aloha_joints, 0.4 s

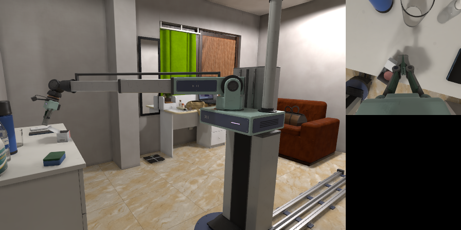R joints 39 90 278 271 19 -78 121, 915 -608 964, 36 12 -93, 31 -95 0, 0. Torso joints 691. Base. Camera 923 765 1212, -54 -82 -17, -84 55 0
[0.681, 1.564, 0.278, 0.271, 0.332, -1.361, 2.107, 0.00, 0.691, 0.000, 0.000, 0.000]

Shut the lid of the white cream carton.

[0.681, 1.542, 0.278, 0.271, 0.333, -1.338, 2.099, 0.01, 0.692, 0.000, 0.000, 0.000]
